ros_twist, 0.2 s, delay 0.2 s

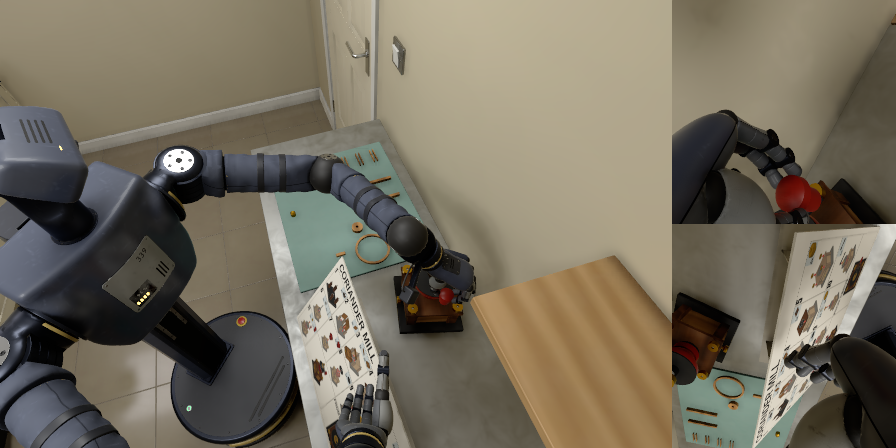R 624 8 374, -24 94 -24, 1 -25 -97, 96, tips 15 -12 123, 21 106 124, 4 106 125, -13 107 122, -28 104 102. L 691 255 251, -1 7 -100, -98 -19 0, 23, tips 15 -25 124, 25 -63 126, 6 -63 125, -10 -43 56, -22 -42 51. Base. Camera 660 -136 1019, -29 50 -82, 91 41 -7

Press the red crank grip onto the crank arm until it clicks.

right_twist: {linear: {x: 0.000, y: 0.000, z: 0.000}, angular: {x: 0.00, y: 0.00, z: 0.00}}
right_gripper: {position: 0.096}
right_thumb: {thumb_x: 0.000, thumb_y: 0.000, thumb_z: 0.000}
right_index: {index_x: 0.000, index_y: 0.000, index_z: 0.000}
right_middle: {middle_x: 0.000, middle_y: 0.000, middle_z: 0.000}
right_ring: {ring_x: 0.000, ring_y: 0.000, ring_z: 0.000}
right_little: {little_x: 0.000, little_y: 0.000, little_z: 0.000}
left_twist: {linear: {x: 0.000, y: 0.000, z: 0.000}, angular: {x: 0.00, y: 0.00, z: 0.00}}
left_gripper: {position: 0.029}
left_thumb: {thumb_x: 0.000, thumb_y: 0.017, thumb_z: 0.002}
left_index: {index_x: 0.001, index_y: -0.013, index_z: 0.001}
left_middle: {middle_x: 0.000, middle_y: -0.013, middle_z: 0.001}
left_ring: {ring_x: 0.000, ring_y: 0.000, ring_z: 0.000}
left_little: {little_x: 0.000, little_y: 0.000, little_z: 0.000}
cmd_vel: {linear: {x: 0.000, y: 0.000}, angular: {z: 0.00}}
